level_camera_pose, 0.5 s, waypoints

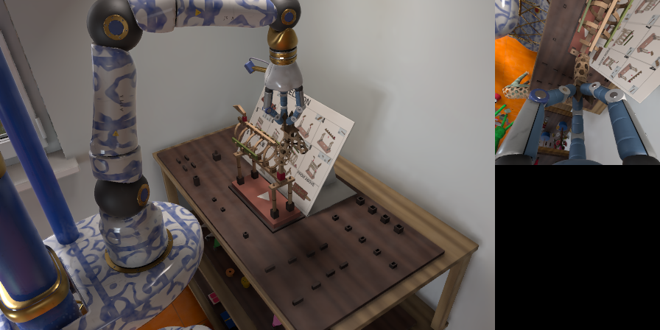R 61 457 848, 1 100 7, 89 -4 45, 9, tips 0 -11 145, 11 7 146, -11 7 146. Base. Camera 833, -3 57 82, 100 6 0
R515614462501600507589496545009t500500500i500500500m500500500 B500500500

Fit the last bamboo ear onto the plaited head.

R515616462501600507589496545000t500507497i484494491m516494492
